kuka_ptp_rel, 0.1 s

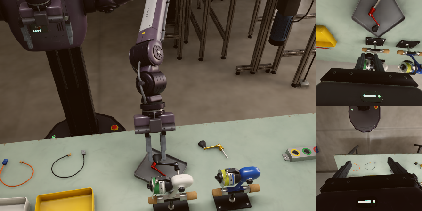R joints 148 4 -102 90 -84 57 173, 374 44 334, 0 0 -100, 0 100 0, 110. L joints -56 142 38 79 -34 7 132, 720 308 141, 61 -4 -79, 7 100 0, 26. Torso joints 682. Camera 1221 213 834, -71 14 -70, 19 98 0

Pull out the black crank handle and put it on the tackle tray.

R: PTP_REL {A1 -0.05, A2 -0.09, A3 -0.14, A4 -0.17, A5 0.02, A6 0.02, A7 -0.14}
L: PTP_REL {A1 0.80, A2 -0.97, A3 -0.21, A4 1.74, A5 -0.29, A6 -0.76, A7 0.04}
L: GRIP(0.0)
